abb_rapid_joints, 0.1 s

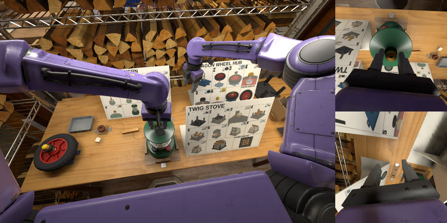R joints 119 29 46 81 -35 -81 -54, 583 -199 222, 0 0 -100, -92 -40 0, 58. L joints 132 14 63 116 -35 -74 95, 352 -8 264, 0 0 -100, 16 99 0, 41. Torso joints 831. Base. Camera 120 -10 714, 54 -8 -84, -15 -99 0
T_ROB_R: MoveAbsJ [118.9,28.6,46.5,80.6,-35.0,-81.5,-54.3], vmax, fine, tool0;
T_ROB_R: g_MoveTo 57.9;
T_ROB_L: MoveAbsJ [132.5,14.1,62.8,115.9,-34.6,-74.3,94.7], vmax, fine, tool0;
T_ROB_L: g_MoveTo 40.7;
Set_torso [831.2];
Set_base [0.0,0.0,0.0];

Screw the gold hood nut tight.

T_ROB_L: MoveAbsJ [136.1,12.2,60.0,115.8,-31.7,-70.9,107.4], vmax, fine, tool0;
